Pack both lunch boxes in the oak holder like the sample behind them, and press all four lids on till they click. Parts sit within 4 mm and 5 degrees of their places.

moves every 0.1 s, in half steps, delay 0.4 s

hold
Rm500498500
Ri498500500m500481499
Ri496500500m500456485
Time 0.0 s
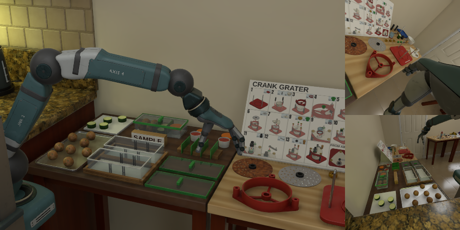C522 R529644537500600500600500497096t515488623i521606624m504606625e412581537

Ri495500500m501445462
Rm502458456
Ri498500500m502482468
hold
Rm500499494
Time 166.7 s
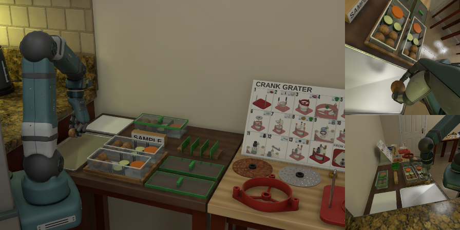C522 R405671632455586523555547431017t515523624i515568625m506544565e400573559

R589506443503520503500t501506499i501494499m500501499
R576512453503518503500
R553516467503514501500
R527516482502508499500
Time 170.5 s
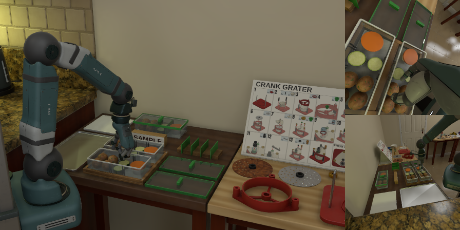C522 R445682609451580535556560442024t516520624i515574625m506544571e405572549

R500500500500500500500
Rm500500501
R502506499
R504514498
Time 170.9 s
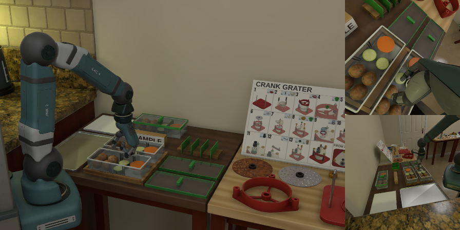C522 R447681609447580529570560462024t516520624i515573625m506544574e404572547

R504520498
R502518499
R502510499
R503504501
R503502501i500501500
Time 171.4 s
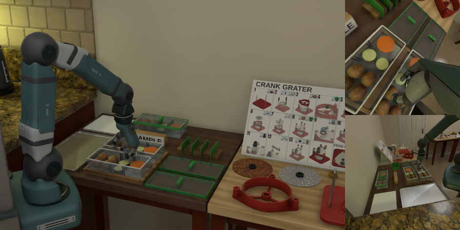C522 R448683609447580529570560462024t516520624i515573625m506544574e405572548

R504500500
R504500500
hold
R498496496500498500500
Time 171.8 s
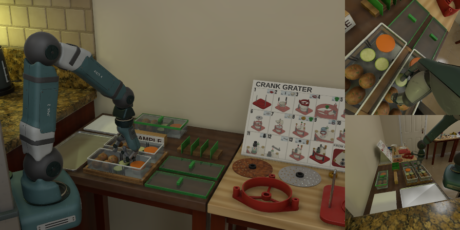C522 R448685609447580529570560462023t516520624i515573625m506544574e406572549

R494486492500494500500i499502501
R489484479500482500500
R484490461500468500500i500499500
R481498454500464500500
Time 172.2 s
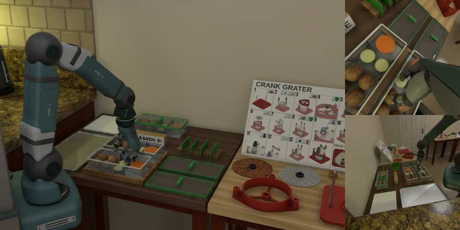C522 R449685609447580529570560462024t516520624i515573625m506544574e406572549

R480500458500468500500
R486500471500478500500
hold
hold
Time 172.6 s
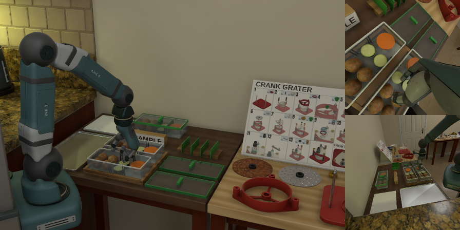C522 R446682603443580520575560473024t516520624i515574626m506544574e401572544

R501500502498498501500
hold
R500500500500500500500
R499504498
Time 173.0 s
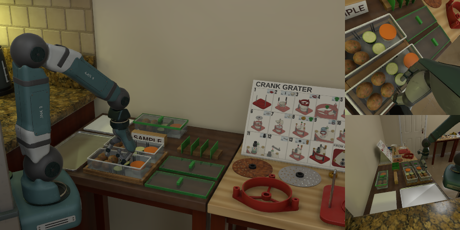C522 R444682598442580513578560483024t516520624i515573625m506544574e399571542

R499510498
R500512500
R500512500
R500508500
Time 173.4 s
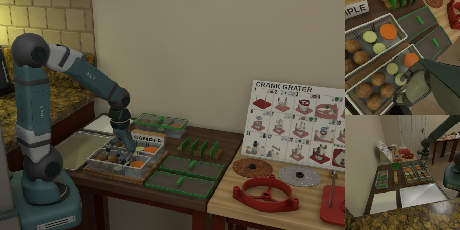C522 R444682598441580512578560484024t516520624i515573625m506544574e399571542

R503504501i500501500
R503502503
R503502503
R503502503i499503500
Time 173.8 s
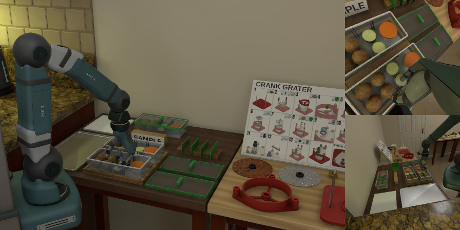C522 R444684598441580512578560484024t516520624i515573625m506544574e400572543

hold
R503496501i499505501
R500486500
R500484500
